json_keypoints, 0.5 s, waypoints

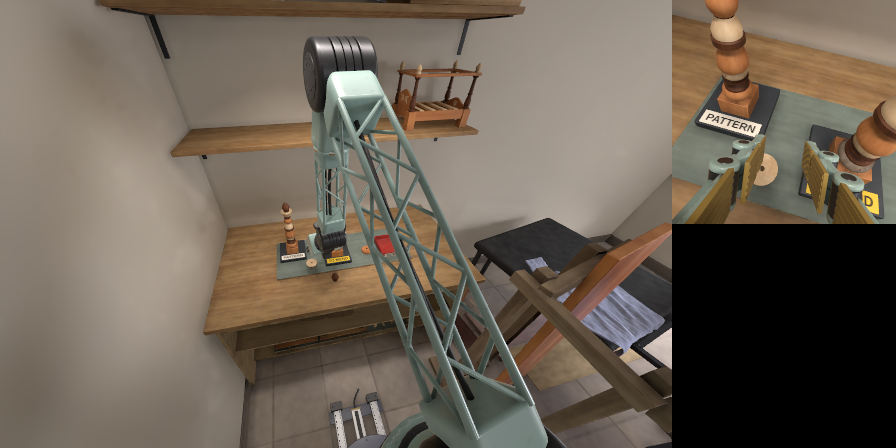R 847 107 150, 64 8 -76, 13 -99 0, 48. Base. Camera 63 191 934, 76 -17 -63, -22 -98 0
{"arm": {"points": [770.6, 97.5, 242.1, 842.8, 141.4, 150.3, 851.8, 73.6, 150.5]}, "base": [0.0, 0.0, 0.000]}

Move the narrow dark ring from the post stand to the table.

{"arm": {"points": [766.9, -3.0, 381.9, 843.8, 31.4, 289.8, 843.8, -37.0, 289.7]}}
